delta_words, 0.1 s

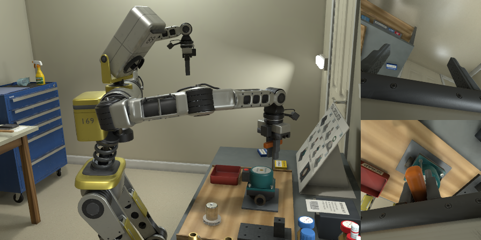R 308 444 1159, 0 100 0, 51 0 -86, 17. L 28 211 1773, 0 100 0, 0 0 100, 110. Base. Camera 615, -1 25 97, 100 4 0

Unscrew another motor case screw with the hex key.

R right 1 down 1 ccw 28 close 17 L right 0 B500500500
